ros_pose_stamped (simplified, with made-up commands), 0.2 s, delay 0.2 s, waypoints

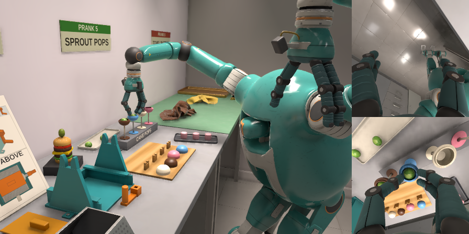R 500 -374 987, 1 0 -100, -90 -43 -1, 26, tips 0 -22 145, 12 21 147, -12 21 146. L 345 398 1166, 0 0 -100, 0 -100 0, 126, tips 0 75 145, 12 -74 147, -12 -74 147. Base. Camera 758 812 1283, -35 -90 -26, -94 35 3
right_pose: {position: {x: 0.5001, y: -0.3736, z: 0.9868}, orientation: {x: -0.846, y: 0.534, z: -0.002, w: 0.002}}
right_gripper: {position: 0.0263}
right_thumb: {thumb_x: 0.0000, thumb_y: -0.0224, thumb_z: 0.1454}
right_index: {index_x: 0.0115, index_y: 0.0212, index_z: 0.1470}
right_middle: {middle_x: -0.0115, middle_y: 0.0207, middle_z: 0.1464}
left_pose: {position: {x: 0.3450, y: 0.3980, z: 1.1658}, orientation: {x: 1.000, y: 0.000, z: 0.000, w: 0.000}}
left_gripper: {position: 0.1261}
left_thumb: {thumb_x: 0.0000, thumb_y: 0.0751, thumb_z: 0.1454}
left_index: {index_x: 0.0115, index_y: -0.0741, index_z: 0.1465}
left_middle: {middle_x: -0.0115, middle_y: -0.0741, middle_z: 0.1465}
base: {forward: 0.0000, left: 0.0000, turn_left: 0.000}

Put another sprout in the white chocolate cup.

right_pose: {position: {x: 0.5141, y: -0.3763, z: 0.9995}, orientation: {x: -0.864, y: 0.503, z: -0.002, w: 0.002}}
right_gripper: {position: 0.0307}
right_thumb: {thumb_x: 0.0000, thumb_y: -0.0244, thumb_z: 0.1454}
right_index: {index_x: 0.0115, index_y: 0.0232, index_z: 0.1460}
right_middle: {middle_x: -0.0115, middle_y: 0.0237, middle_z: 0.1464}
base: {forward: -0.0001, left: -0.0001, turn_left: 0.000}
